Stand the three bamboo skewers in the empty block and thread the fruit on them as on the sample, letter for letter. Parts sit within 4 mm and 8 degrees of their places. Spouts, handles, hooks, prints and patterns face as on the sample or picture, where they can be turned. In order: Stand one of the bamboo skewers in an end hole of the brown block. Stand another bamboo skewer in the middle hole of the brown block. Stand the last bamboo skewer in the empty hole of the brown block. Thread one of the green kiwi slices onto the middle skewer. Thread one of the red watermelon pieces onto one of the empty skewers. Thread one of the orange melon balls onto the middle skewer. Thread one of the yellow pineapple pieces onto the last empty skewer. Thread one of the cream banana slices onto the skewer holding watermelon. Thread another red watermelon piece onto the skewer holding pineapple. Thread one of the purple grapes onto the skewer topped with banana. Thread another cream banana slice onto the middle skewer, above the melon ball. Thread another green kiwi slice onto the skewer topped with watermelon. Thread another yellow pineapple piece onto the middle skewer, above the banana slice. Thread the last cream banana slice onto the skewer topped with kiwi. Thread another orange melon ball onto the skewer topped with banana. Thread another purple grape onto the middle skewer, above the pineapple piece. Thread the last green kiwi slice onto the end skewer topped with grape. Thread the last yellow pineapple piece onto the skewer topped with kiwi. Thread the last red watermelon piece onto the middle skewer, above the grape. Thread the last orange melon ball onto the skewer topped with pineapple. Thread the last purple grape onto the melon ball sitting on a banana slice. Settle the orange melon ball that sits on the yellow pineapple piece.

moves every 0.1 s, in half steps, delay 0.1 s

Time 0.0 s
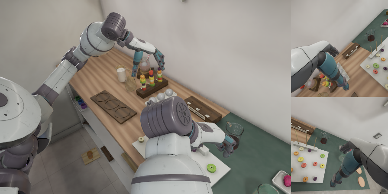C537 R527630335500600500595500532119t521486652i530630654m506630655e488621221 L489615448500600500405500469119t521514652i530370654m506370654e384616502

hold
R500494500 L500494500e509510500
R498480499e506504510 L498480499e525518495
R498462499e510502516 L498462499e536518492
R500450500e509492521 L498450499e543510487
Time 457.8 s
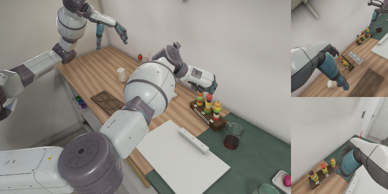C537 R548631421523589540587500451023t521528653i522588655m509554593e458595310 L445593486500600500405500469119t521514652i530370654m506370654e357616532

done
